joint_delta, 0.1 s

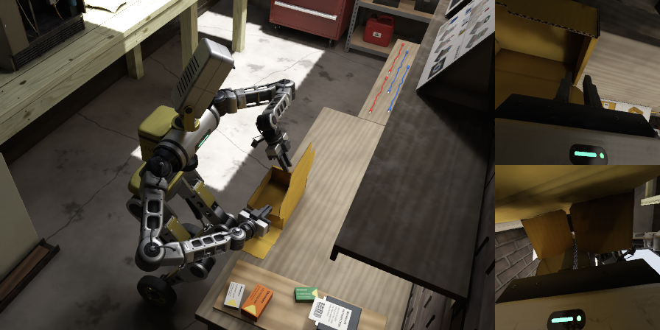R joints 63 64 -81 114 -23 29 -89, 416 -73 63, 17 97 -19, -98 18 -1, 3. L joints 94 44 -79 131 -109 96 -98, 411 129 105, 50 -2 -86, 3 100 0, 22. Torso joints 284. Base. Camera 738 -1130 1347, -26 67 -70, 91 41 5

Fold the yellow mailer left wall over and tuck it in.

R497499499497500500499504 L502436509393598521466522 B500500500
